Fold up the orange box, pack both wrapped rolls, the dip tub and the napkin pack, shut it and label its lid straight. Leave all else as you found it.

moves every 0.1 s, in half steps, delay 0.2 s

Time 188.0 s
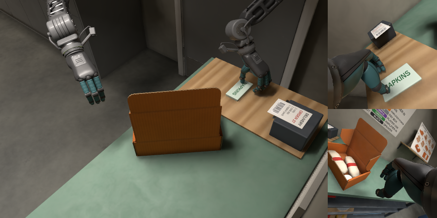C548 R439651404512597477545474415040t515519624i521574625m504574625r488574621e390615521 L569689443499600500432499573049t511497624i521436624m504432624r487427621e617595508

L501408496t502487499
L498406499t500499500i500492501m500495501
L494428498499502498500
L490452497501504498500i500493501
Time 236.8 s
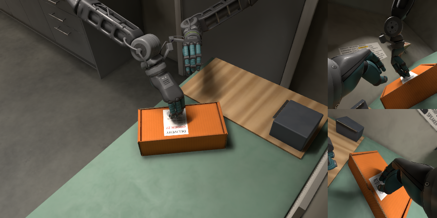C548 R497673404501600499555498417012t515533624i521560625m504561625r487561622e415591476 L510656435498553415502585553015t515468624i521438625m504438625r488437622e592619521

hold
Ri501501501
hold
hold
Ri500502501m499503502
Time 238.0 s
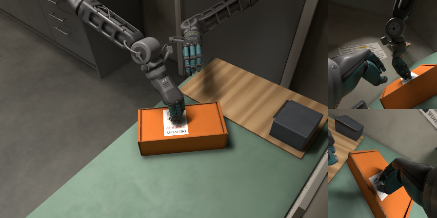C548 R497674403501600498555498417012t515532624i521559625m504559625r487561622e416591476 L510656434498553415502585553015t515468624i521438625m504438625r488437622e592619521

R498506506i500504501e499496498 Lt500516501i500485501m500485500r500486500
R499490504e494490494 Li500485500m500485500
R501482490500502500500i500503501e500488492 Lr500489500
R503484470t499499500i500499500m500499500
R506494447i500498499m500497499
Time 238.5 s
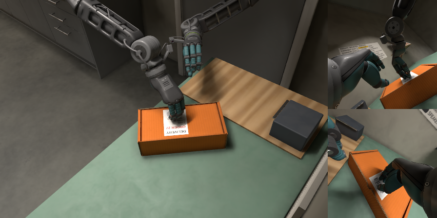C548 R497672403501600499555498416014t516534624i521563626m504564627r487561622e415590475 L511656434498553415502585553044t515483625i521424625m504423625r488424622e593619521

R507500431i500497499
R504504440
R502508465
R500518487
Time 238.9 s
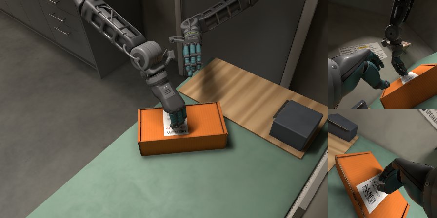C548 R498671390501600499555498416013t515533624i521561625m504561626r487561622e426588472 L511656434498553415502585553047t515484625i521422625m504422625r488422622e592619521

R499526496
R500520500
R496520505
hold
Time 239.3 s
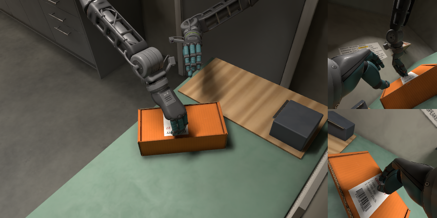C548 R498673388501600499555498416013t515531625i521560625m504559625r487561622e431588473 L511656434498553415502585553047t515484625i521422625m504422625r488422622e592619521

Rt500502500
Rt500500499i500504501m500505501r500503500
R496500507t500486500i499518500m500519501r501510500
R496472507t500478499i499522500m500521500r500516500
R495458503t500482500i499523499m500519500
R494462500t500493500i500508500m500508500r500510500e469478491
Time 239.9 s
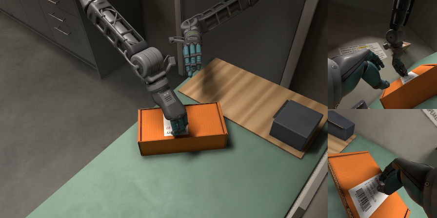C548 R498672389501600499555499416030t515525624i521570626m504570626r488568622e428588472 L511656434498553415502585553047t515484625i521422625m504422625r488422622e592619521

R491478508i501500500m500501500
R486484510498500499500
R466484521497502497500
R441478534493504496500i500499500
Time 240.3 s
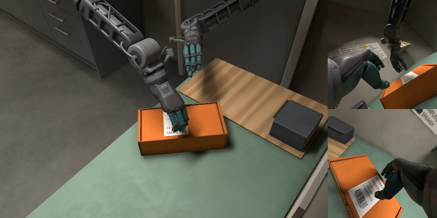C548 R496665390501600498554498416054t515513624i521582625m504582625r488580622e421585471 L511656434498553415502585553047t515484625i521422625m504422625r488422622e593619521

R419474546491504495500
R410472554492506493500
R408472555490506493500
R408470555489506495500e392492565
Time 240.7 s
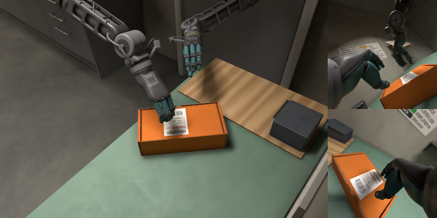C548 R483660397504600492552491415053t515513624i521581625m504581625r488581622e398585478 L511656434498553415502585553047t515484625i521422625m504422625r488422622e593619521

R408472555491506495500e401486570
R411472552492506493500e410484575
R438482538493504496500
R474494517
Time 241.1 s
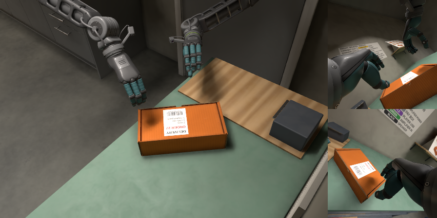C548 R463654409508598484547482414053t515513624i521581625m504581625r488581622e376583494 L511656434498553415502585553047t515484625i521422625m504422625r488422622e593619521

hold
hold
hold
hold
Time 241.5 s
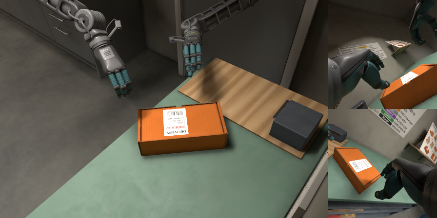C548 R457652413510598481546479414053t515513624i521581625m504581625r488581622e373582497 L511656434498553415502585553047t515484625i521422625m504422625r488422622e593619521

hold
hold
hold
hold
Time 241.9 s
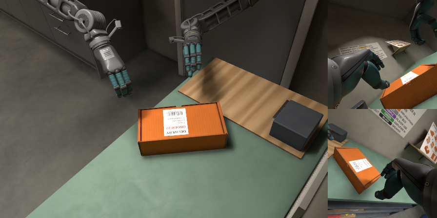C548 R457652413509598482546479414053t515513624i521581625m504581625r488581622e373582497 L511656434498553415502585553047t515484625i521422625m504422625r488422622e592619521

hold
hold
hold
hold
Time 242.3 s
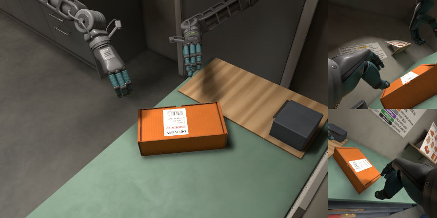C548 R457652413509598482546479414053t515513624i521581625m504581625r488581622e373582497 L511656434498553415502585553047t515484625i521422625m504422625r488422622e592619521

hold
hold
hold
hold
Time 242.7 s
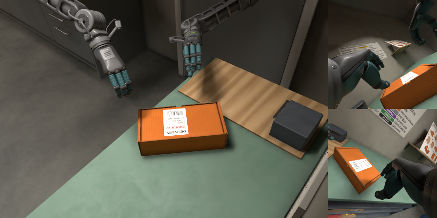C548 R457652413509598482546479414053t515513624i521581625m504581625r488581622e373582497 L511656434498553415502585553047t515484625i521422625m504422625r488422622e592619521

done
